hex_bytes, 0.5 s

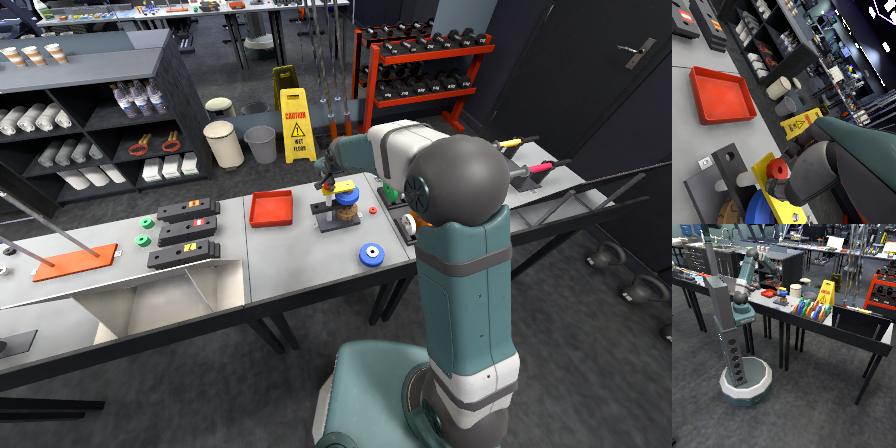R -25 563 592, 15 98 10, -55 0 84, 13, tips 16 28 124, 15 68 125, 6 45 62. Base. Head 11 53. Camera 1543, 0 79 61, 100 0 0

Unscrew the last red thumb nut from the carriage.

7FB8087D88328F4951CC88127278287E78DC828800800800800800800800800
